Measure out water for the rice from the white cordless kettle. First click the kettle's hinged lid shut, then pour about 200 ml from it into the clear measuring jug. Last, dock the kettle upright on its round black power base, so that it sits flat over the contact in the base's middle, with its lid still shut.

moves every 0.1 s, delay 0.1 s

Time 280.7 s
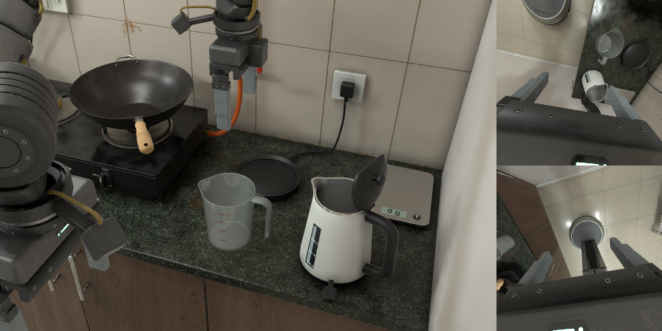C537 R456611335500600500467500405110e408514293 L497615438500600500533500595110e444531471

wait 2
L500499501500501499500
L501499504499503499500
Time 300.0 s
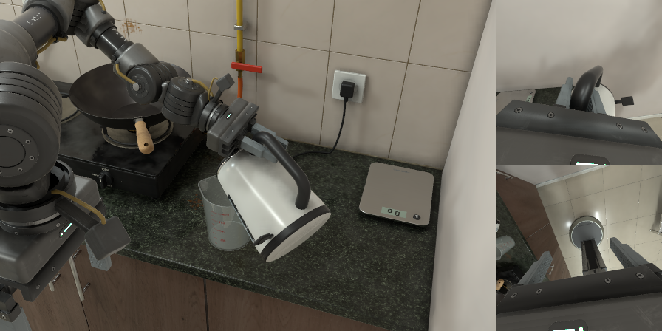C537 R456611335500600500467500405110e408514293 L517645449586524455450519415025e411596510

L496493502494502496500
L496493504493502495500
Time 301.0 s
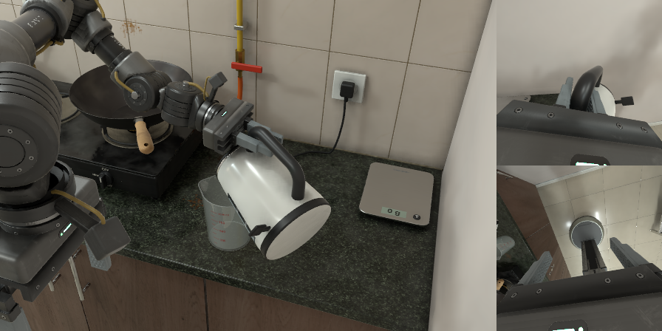C537 R456611335500600500467500405110e408514293 L515643453586511450449514415025e409598510

L495494502495500497500
L495494502496500496500
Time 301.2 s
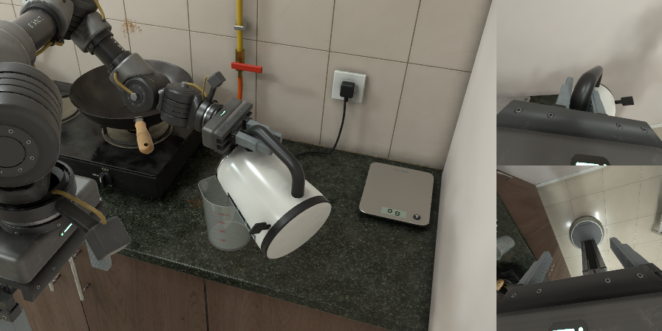C537 R456611335500600500467500405110e408514293 L514643454586509449449513415025e409598510

L496494502496500496500
L496493502495500497500
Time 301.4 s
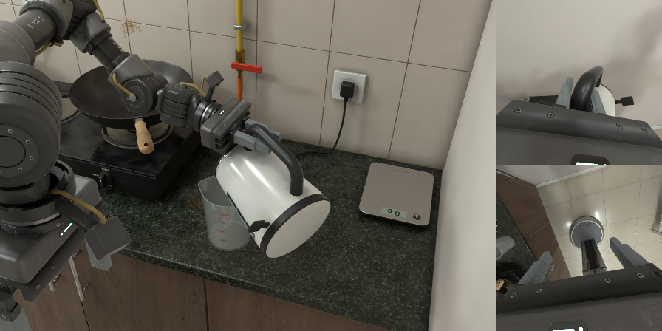C537 R456611335500600500467500405110e408514293 L514643454586507450449513415025e408599510

L496492502495500497500
L496493502495500496500
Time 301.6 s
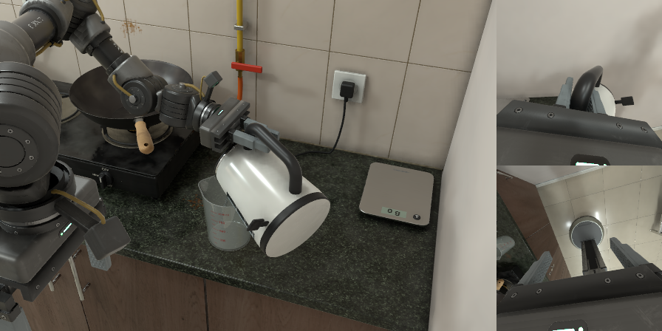C537 R456611335500600500467500405110e408514293 L513642455586505449449511415025e408599510

L496493502495500496500
L496493502
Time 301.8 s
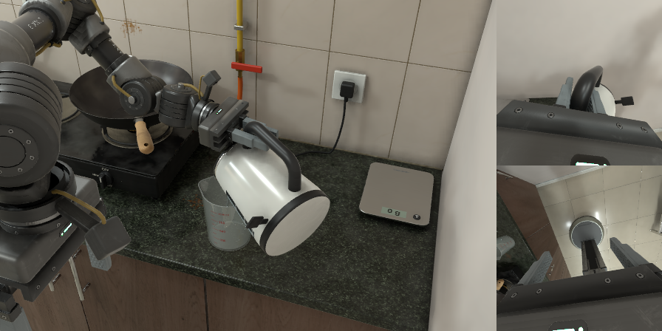C537 R456611335500600500467500405110e408514293 L512642456586502449449511415025e408600510

L496493502496499497500
L497493501
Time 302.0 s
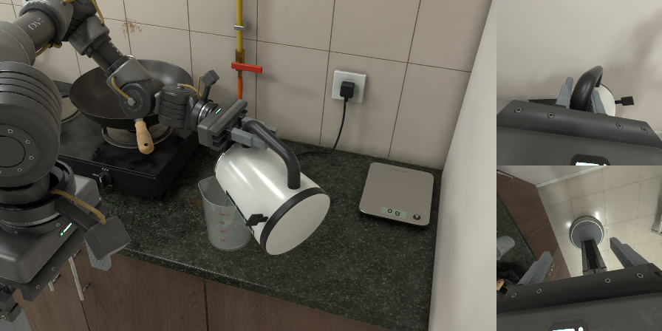C537 R456611335500600500467500405110e408514293 L512642456586502449449510414025e407600510

L498494499496500497500
hold
